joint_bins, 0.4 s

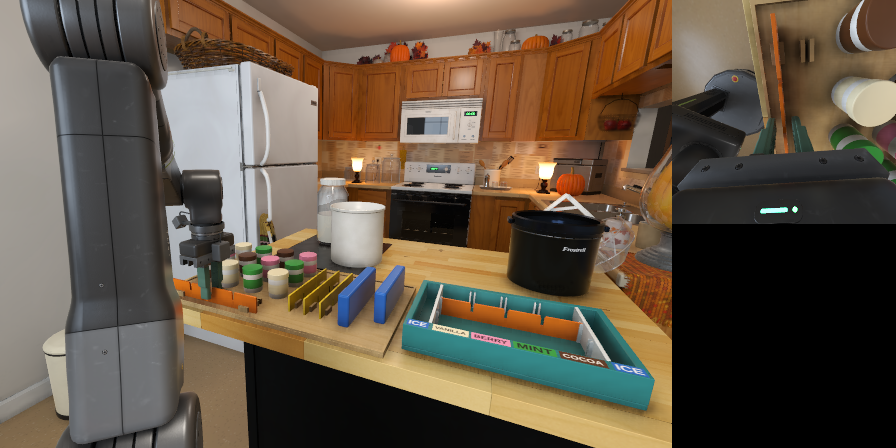R joints -74 18 95 0 67 133, 228 365 36, 0 0 -100, 86 52 0, 22. Torso joints 357. Base. Camera 66 -331 337, 56 80 -22, 82 -57 2

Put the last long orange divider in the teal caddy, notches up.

128 129 128 128 128 128 1 128 128 128 128
